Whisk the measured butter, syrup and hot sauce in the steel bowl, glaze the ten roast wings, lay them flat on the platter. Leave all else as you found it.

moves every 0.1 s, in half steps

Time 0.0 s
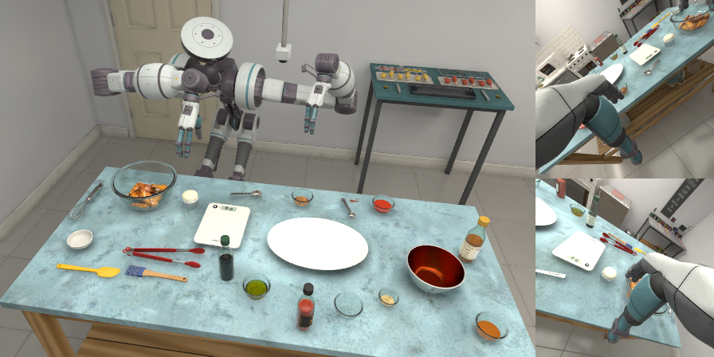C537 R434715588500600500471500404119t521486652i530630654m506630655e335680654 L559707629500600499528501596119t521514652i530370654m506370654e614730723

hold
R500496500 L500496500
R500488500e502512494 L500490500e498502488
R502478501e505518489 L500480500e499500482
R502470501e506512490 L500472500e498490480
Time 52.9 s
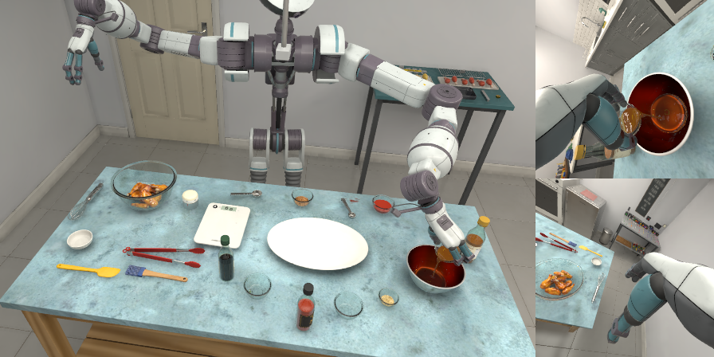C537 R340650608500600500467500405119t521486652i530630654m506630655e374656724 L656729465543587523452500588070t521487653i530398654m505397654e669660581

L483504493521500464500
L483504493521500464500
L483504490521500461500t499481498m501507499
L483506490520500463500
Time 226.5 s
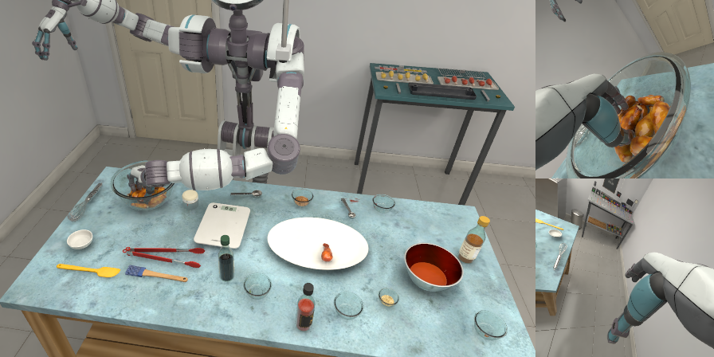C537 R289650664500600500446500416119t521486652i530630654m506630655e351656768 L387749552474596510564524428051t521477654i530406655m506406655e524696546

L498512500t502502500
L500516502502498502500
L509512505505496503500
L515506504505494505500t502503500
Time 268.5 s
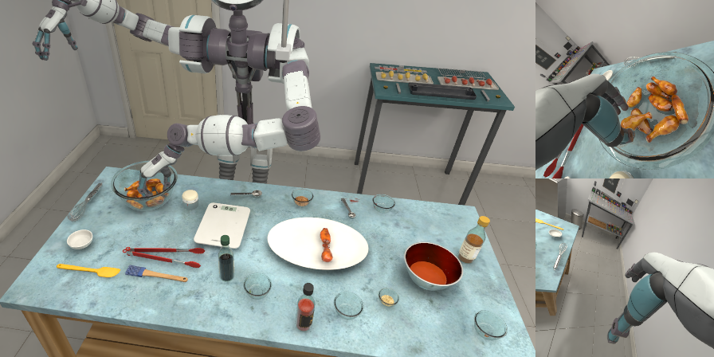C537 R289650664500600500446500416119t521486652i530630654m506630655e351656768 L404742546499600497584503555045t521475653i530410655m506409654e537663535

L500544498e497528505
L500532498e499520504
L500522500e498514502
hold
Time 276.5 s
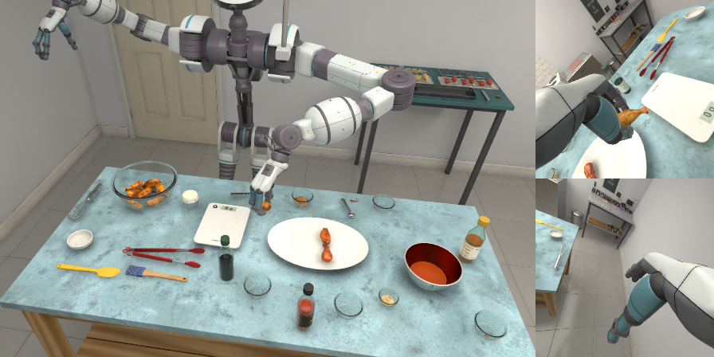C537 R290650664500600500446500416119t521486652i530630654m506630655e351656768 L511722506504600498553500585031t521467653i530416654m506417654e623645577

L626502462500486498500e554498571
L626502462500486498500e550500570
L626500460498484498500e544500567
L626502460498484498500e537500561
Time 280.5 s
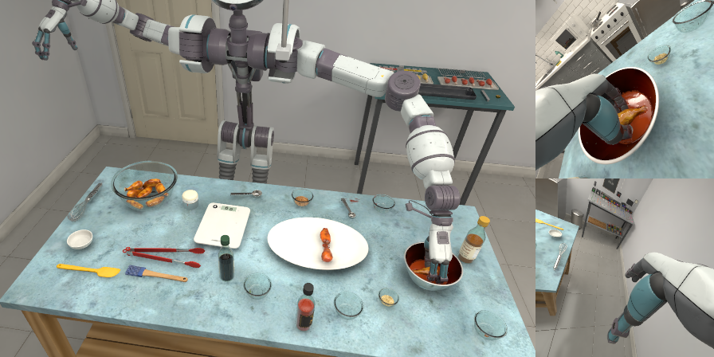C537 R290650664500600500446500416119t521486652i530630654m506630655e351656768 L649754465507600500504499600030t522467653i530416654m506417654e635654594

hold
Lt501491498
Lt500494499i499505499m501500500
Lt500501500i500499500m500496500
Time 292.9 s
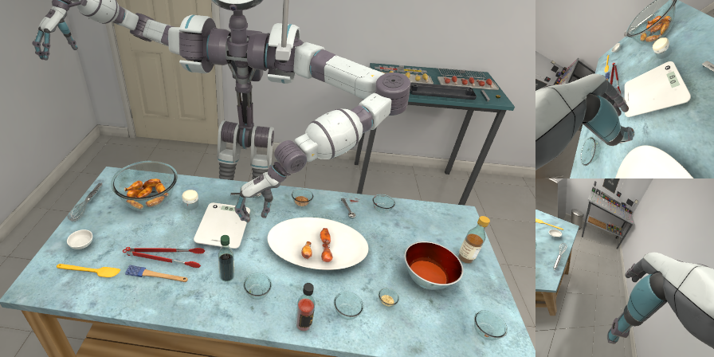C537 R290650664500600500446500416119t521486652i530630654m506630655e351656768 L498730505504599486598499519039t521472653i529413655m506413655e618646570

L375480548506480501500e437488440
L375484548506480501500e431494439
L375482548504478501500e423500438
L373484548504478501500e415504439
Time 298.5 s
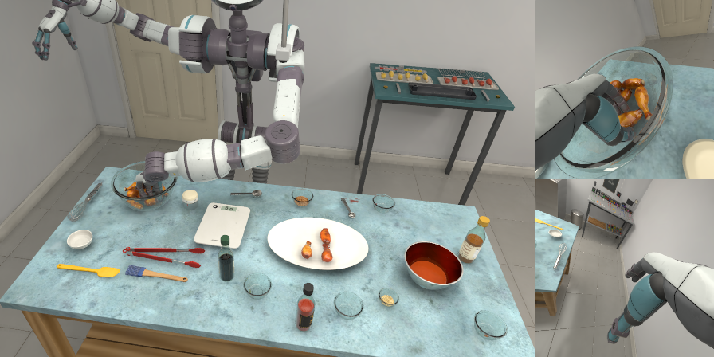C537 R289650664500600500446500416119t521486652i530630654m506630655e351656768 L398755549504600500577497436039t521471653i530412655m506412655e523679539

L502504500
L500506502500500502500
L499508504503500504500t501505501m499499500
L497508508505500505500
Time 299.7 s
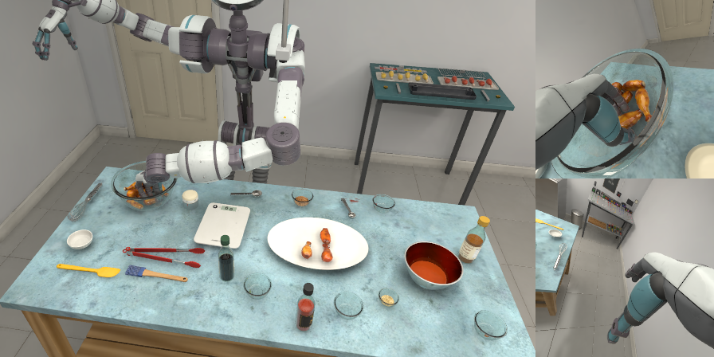C537 R290650664500600500446500416119t521486652i530630654m506630655e351656768 L397755551500600502577501436043t521475654i530412655m506412654e524681540

Lt500495500i500507500m500504501
Lt500493500i500506500m500505500
Lt500493500i500505500m500505500
Lt500493500i500506500m500506500
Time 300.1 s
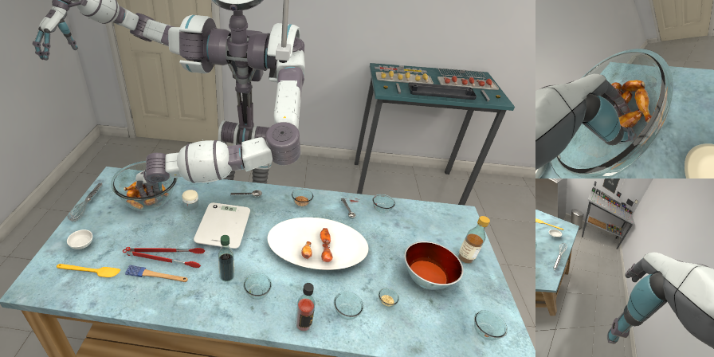C537 R290650664500600500446500416119t521486652i530630654m506630655e351656768 L397755551501600502577501436034t521473654i530419655m506417655e523681540

Lt500497499i500506500m500502500
Li500503500m500499500
Lt501492498i500501499m500501499
Lt501488498i499503498m500502499
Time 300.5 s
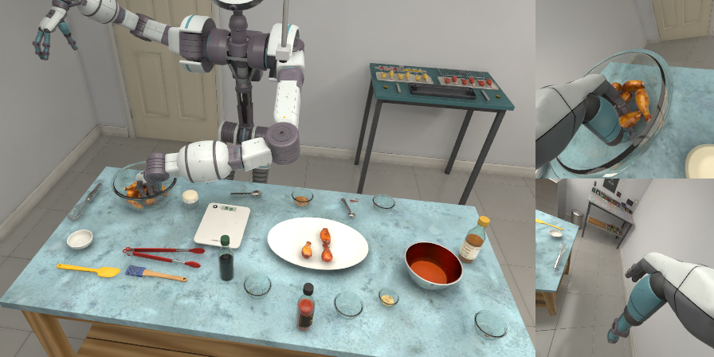C537 R290650664500600500446500416119t521486652i530630654m506630655e351656768 L397755551501600502576501436032t521472653i530421655m505418654e523681540

Lt501486498i499505498m500503499
hold
L500506502
L500504502i500506498m501504499
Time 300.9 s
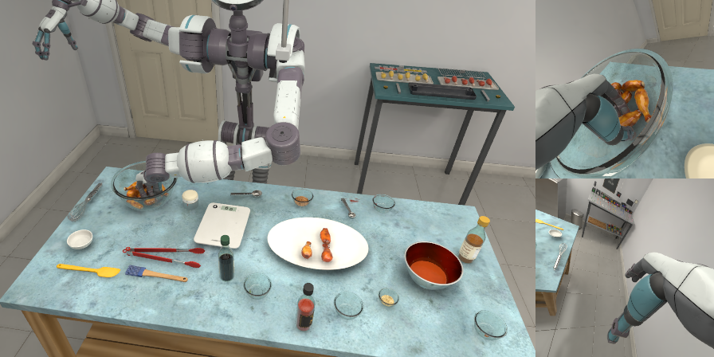C537 R290650664500600500446500416119t521486652i530630654m506630655e351656768 L397755551501600502576501435030t521470653i529421654m505418654e523681540

L498498500
L498488500
L500466500
L500444500e507466491
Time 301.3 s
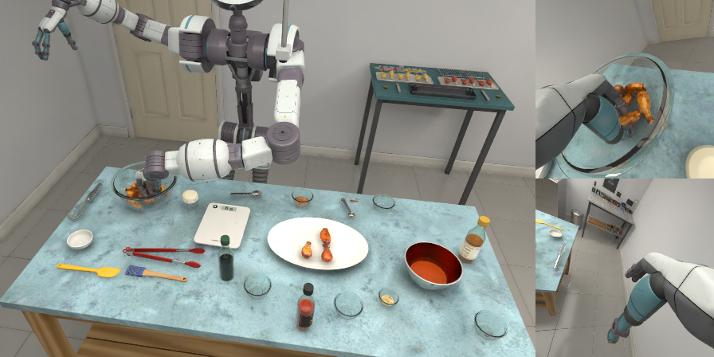C537 R289650664500600500446500416119t521486652i530630654m506630655e351656768 L397751551500600502576501435027t521468653i530421654m506419654e524680539

L500424500e506454487
L498410498e504448487
L489402491500500500500e496448488
L473402480e479448491
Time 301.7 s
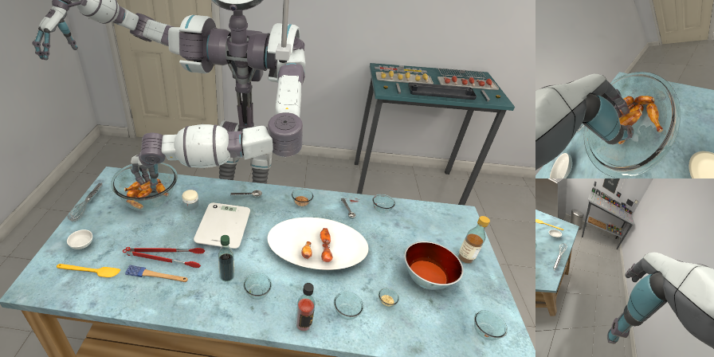C537 R290650664500600500446500416119t521486652i530630654m506630655e351656768 L395732550500600502576501435027t521468653i530421654m506419654e524670537

L451424465500500500500e451460497
L431448453498500500500
L429470453
L442482464
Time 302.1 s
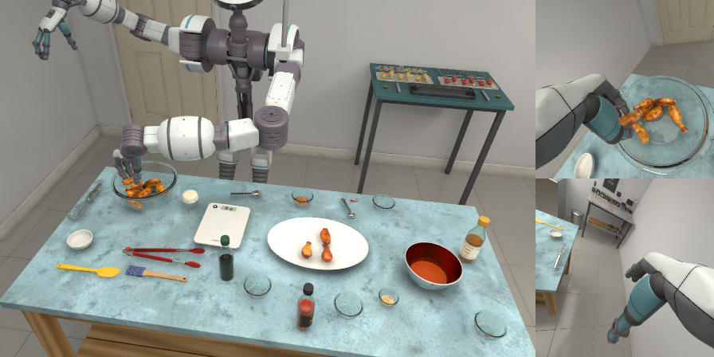C537 R289650664500600500446500416119t521486652i530630654m506630655e351656768 L383722541500600501576501435027t521468653i530421654m506419654e512664537

L469492478
hold
hold
hold
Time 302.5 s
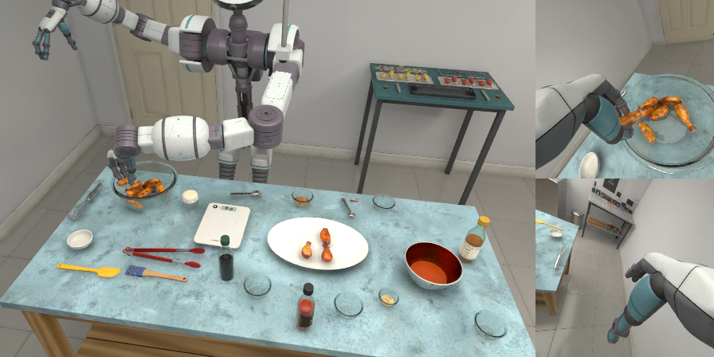C537 R290650664500600500446500416119t521486652i530630654m506630655e351656768 L381721540500600501576501435027t521468653i530421654m506419654e508664538

hold
L529502492500492500500
L564502481500484500500e577492485
L603502469500476500500e617488484
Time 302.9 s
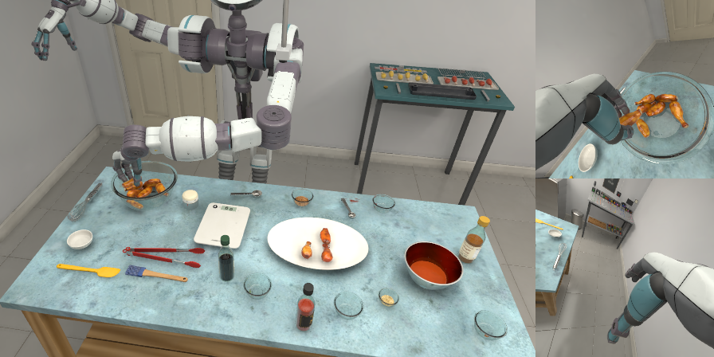C537 R289651664501600500446500416119t521486652i530630654m506630655e351656768 L388722537500600500581500441027t521468653i530421654m506419654e515663536

L622500465502474500500e634488489
L632500463502470500500e645492498
L630502464502470500500e644492506
L628502464502470500500e641490513
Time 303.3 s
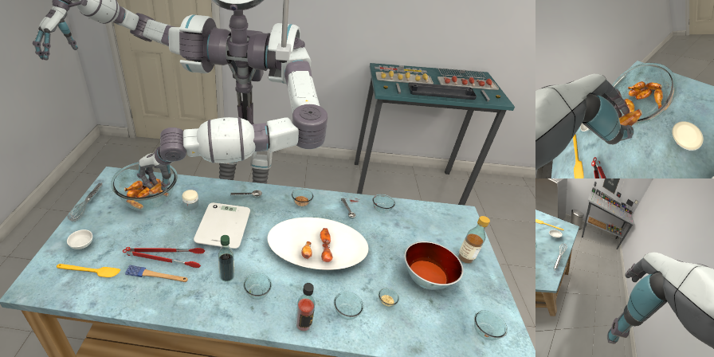C537 R290650664500600500446500416119t521486652i530630654m506630655e351656768 L414721530499600501591501459027t521468653i530421654m506419654e543661536

L628502464504470499500t499492498i500506499m500504499e636490521
L630502464504470499500e633490530
L632500461502472500500e628488537
L630502462502472498500e623488543
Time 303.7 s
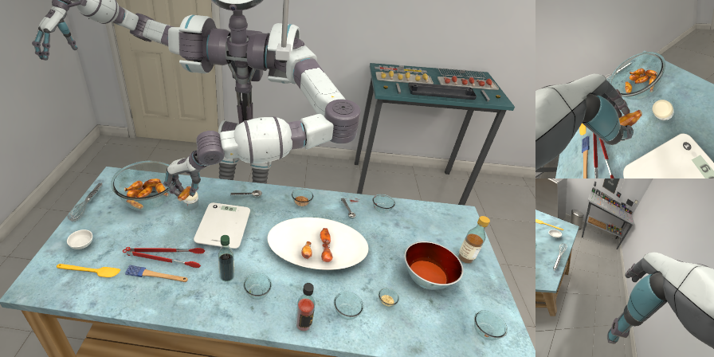C537 R290650664500600500446500416119t521486652i530630654m506630655e351656768 L441722522499600502598502478027t520468653i530422654m506419655e571659541

L630504464502470498500e618490548
L628500464502470500500e615488555
L628502464502470500500e609490559
L628502462502470500500e602490563
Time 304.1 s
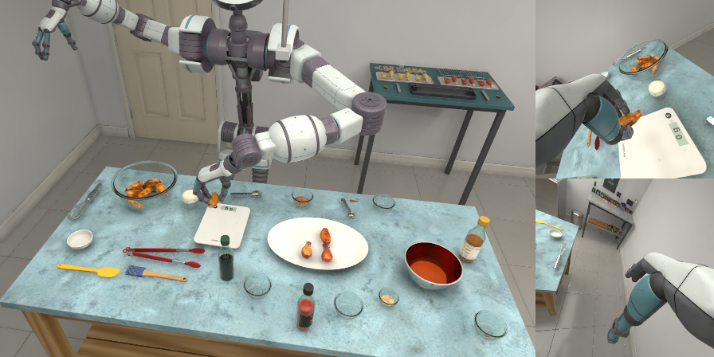C537 R289650664500600500446500416119t521486652i530630654m506630655e351656768 L467722515498600503600502500027t520468653i530422654m506419655e594657552

L630502462502470500500e596488567
L630504464502470498500e590490568
L630500464500470500500e583488571
L628502464500472500500e577490572
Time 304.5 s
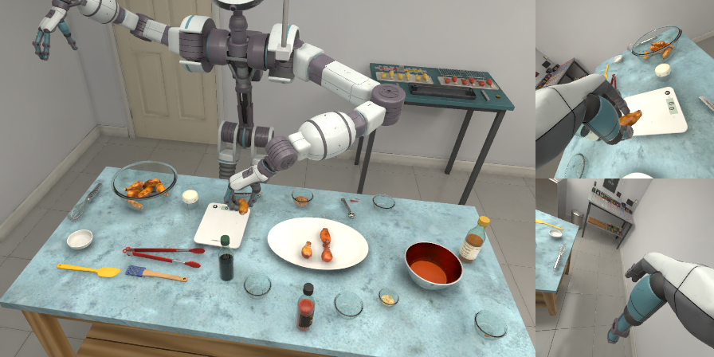C537 R290650664500600500446500416119t521486652i530630654m506630655e351656768 L493723508497600503598502521027t520468653i530422654m506419655e613655566

L630500462500472500500t501491498e569488571
L628502462502470498500e562490568
L630502462502470500500e556490567
L628500462502470500500e552490565
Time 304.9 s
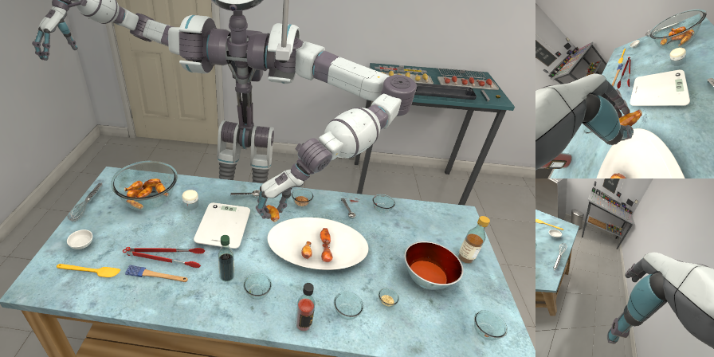C537 R289650664500600500446500416119t521486652i530630654m506630655e351656768 L519723500496600504592502540027t521468653i530422654m506419655e626653581

L630502462500470500500e545490564
L628502464500470500500e541490561
L630500462500470500500e536490558
L630502464500470500500e529492550
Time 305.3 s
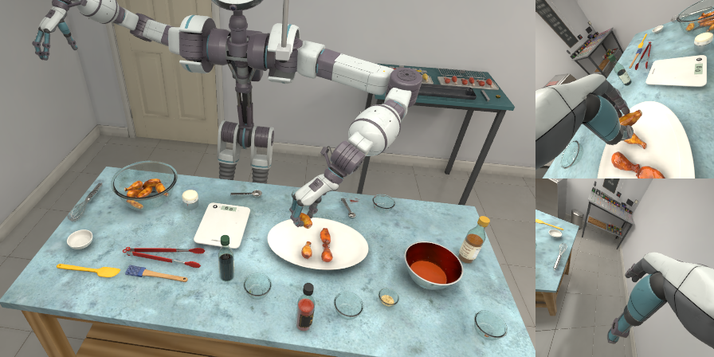C537 R290651664500600500446500416119t521486652i530630654m506630655e351656768 L545723493494600503581503558027t521468653i530422654m506419655e635651593

L630502462500470498500
L630500462500470498500
L628508464502470500500
L630506464500470500500
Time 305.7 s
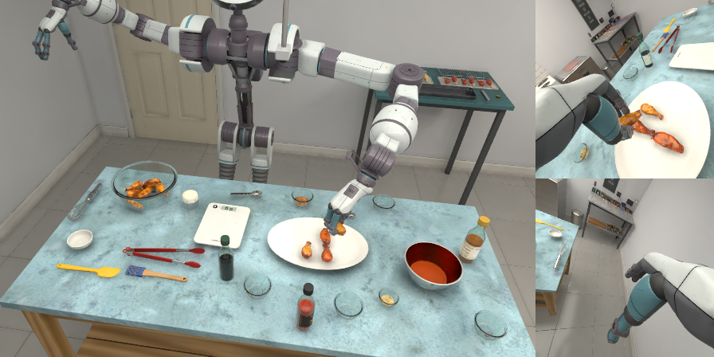C537 R289650664500600500446500416119t521486652i530630654m506630655e351656768 L572723485493600503567503574027t521468653i530422654m506419655e639650602

L630506462500470500500
L630508462500470498500
L628510464500470498500
L628512464498470500500
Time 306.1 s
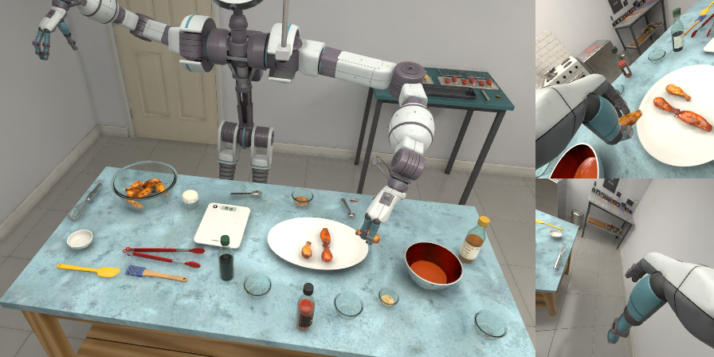C537 R290650664500600500446500416119t521486652i530630654m506630655e351656768 L598725478493600502550502586027t521468653i530422654m506419655e641649606

L628512462498470500500
L630514462500470498500e497498492
L628516462500470498500e494498485
L628514462500470498500
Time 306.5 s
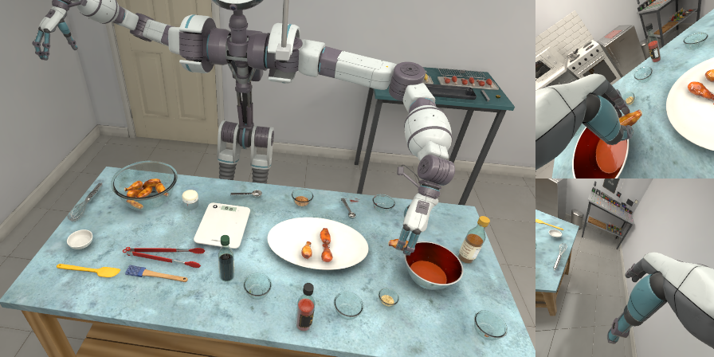C537 R290650664500600500446500416119t521486652i530630654m506630655e351656768 L624728471492600500531503595027t521468653i530422654m506419655e641649605

L624520464500470500500
L612530466498472500500
L593546473498478500500
L558568484498486500500t502492499m499504498
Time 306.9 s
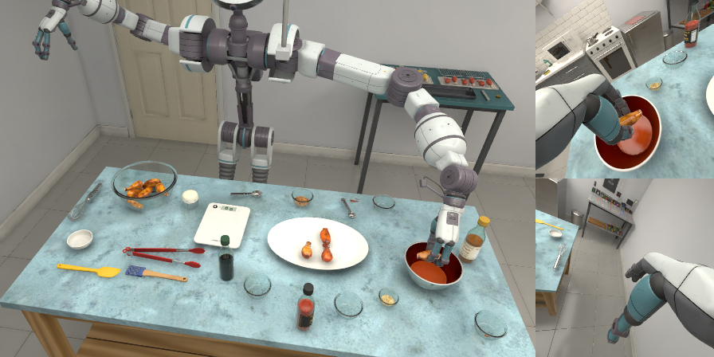C537 R290650664500600500446500416119t521486652i530630654m506630655e351656768 L646735465490599498514503599027t521468653i530422654m506419655e638653599

L527582492498490502500
L506580497
L498568500498498502500e487520482
L498554500
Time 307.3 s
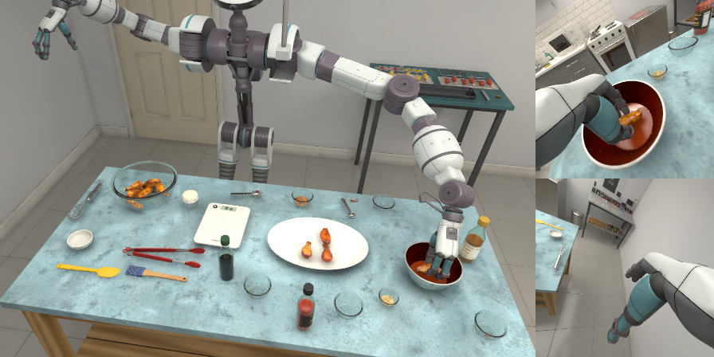C537 R290650664500600500446500416119t521486652i530630654m506630655e351656768 L647750464488599497511504599027t522468653i530422654m505420654e635659594

L500544500
L498528500
Lt500489498i500506499m501503500
hold
